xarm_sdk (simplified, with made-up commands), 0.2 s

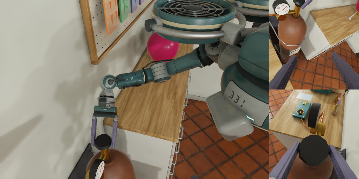R 475 -232 1262, 39 57 -72, 83 -56 0, 65. L 367 79 1376, -14 -69 -71, -87 -26 43, 80. Camera 546 186 1851, -34 -69 -63, -89 46 -2
right.set_servo_cartesian([475.3, -231.9, 1261.8, -179.9, -44.0, 55.7])
right.set_gripper_position(693)
left.set_servo_cartesian([366.6, 79.3, 1376.1, 149.0, -34.2, -54.9])
left.set_gripper_position(850)

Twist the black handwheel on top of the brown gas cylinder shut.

right.set_servo_cartesian([475.4, -231.6, 1261.7, -179.9, -44.0, 55.7])
right.set_gripper_position(268)
